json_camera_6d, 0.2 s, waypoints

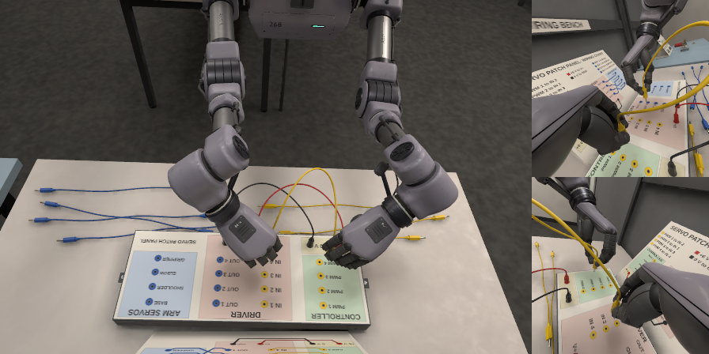R 1 137 733, 18 45 88, 70 57 -43, 0, tips 14 39 124, 22 59 126, 5 48 123, -11 50 122, -29 51 109. L 134 142 741, -43 47 77, 68 -40 62, 5, tips 15 -35 124, 21 -55 125, 5 -55 125, -11 -51 122, -29 -52 110. Base. Camera 839, 4 -61 -79
{"right": {"position": [0.001, 0.137, 0.733], "rotation": [0.690, -0.691, 0.216, 0.702, 0.566, -0.432], "gripper": 0.000, "thumb": [0.014, 0.039, 0.124], "index": [0.022, 0.059, 0.126], "middle": [0.005, 0.048, 0.123], "ring": [-0.011, 0.050, 0.122], "little": [-0.029, 0.051, 0.109]}, "left": {"position": [0.134, 0.142, 0.741], "rotation": [-0.599, -0.786, 0.154, 0.679, -0.396, 0.619], "gripper": 0.005, "thumb": [0.015, -0.035, 0.124], "index": [0.021, -0.055, 0.125], "middle": [0.005, -0.055, 0.125], "ring": [-0.011, -0.051, 0.122], "little": [-0.029, -0.052, 0.110]}, "base": [0.000, 0.000, 0.000]}

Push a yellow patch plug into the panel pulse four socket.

{"right": {"position": [-0.001, 0.155, 0.774], "rotation": [0.685, -0.694, 0.220, 0.707, 0.561, -0.430], "gripper": 0.000, "thumb": [0.018, 0.047, 0.121], "index": [0.020, 0.047, 0.122], "middle": [0.005, 0.049, 0.124], "ring": [-0.011, 0.049, 0.122], "little": [-0.029, 0.051, 0.109]}, "left": {"position": [0.132, 0.160, 0.782], "rotation": [-0.598, -0.788, 0.146, 0.679, -0.402, 0.615], "gripper": 0.000, "thumb": [0.018, -0.053, 0.118], "index": [0.020, -0.046, 0.121], "middle": [0.005, -0.047, 0.121], "ring": [-0.012, -0.052, 0.122], "little": [-0.029, -0.052, 0.110]}, "base": [0.000, 0.000, 0.000]}
